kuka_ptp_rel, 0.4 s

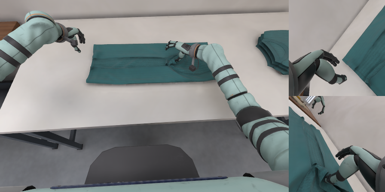R joints 35 27 -14 72 87 -49 -34, 624 -172 854, 33 33 -88, 65 60 47, 65, tips 13 1 104, 18 77 106, 4 78 105. L joints 53 53 -41 88 67 -68 50, 620 256 929, 8 -2 -100, -98 17 -9, 40, tips 13 -13 104, 18 -65 105, 4 -66 105. Torso joints 265. Base. Head -3 56. Camera 116 -3 1373, 47 -3 -88, -5 -100 1

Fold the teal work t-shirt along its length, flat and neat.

R: PTP_REL {A1 4.04, A2 -2.58, A3 -0.96, A4 -4.76, A5 -1.33, A6 1.27, A7 -0.88}
L: GRIP(40.0)
